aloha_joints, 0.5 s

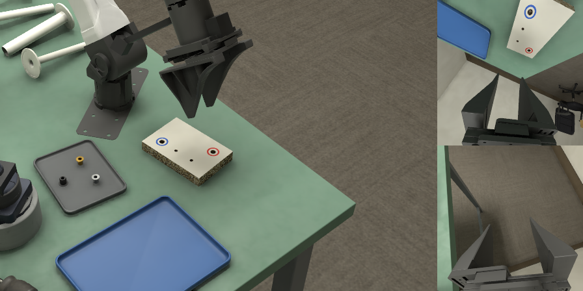R joints -43 -20 141 44 46 91, 320 -337 920, 61 38 -69, 70 -67 25, 75. L joints 28 -38 135 49 84 9, 233 179 920, 45 -36 -82, 40 90 -18, 43. Camera 379 -532 1513, -12 73 -68, 98 20 5
[0.486, -0.670, 2.353, 0.851, 1.459, 0.158, 0.57, -0.750, -0.347, 2.454, 0.769, 0.799, 1.587, 1.00]

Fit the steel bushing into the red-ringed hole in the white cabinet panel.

[0.779, -0.560, 2.264, 0.971, 1.505, 0.114, 0.47, -0.750, -0.347, 2.454, 0.769, 0.799, 1.587, 1.00]
